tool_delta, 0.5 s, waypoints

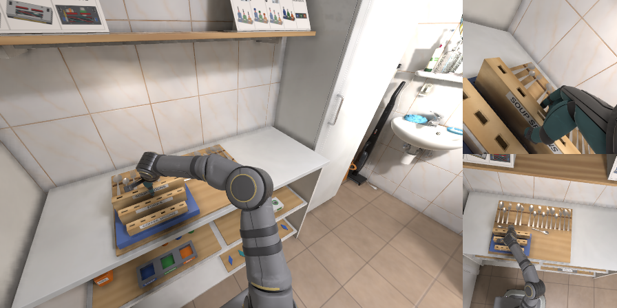R -315 519 498, -3 100 0, -58 -2 81, 22, tips 12 15 104, 12 63 105, 5 37 61. Base. Head -30 35. Camera 619, 0 58 82, 100 0 0

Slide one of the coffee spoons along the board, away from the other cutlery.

R501501478500500500499t500500500i500500500m500500501 B500500500
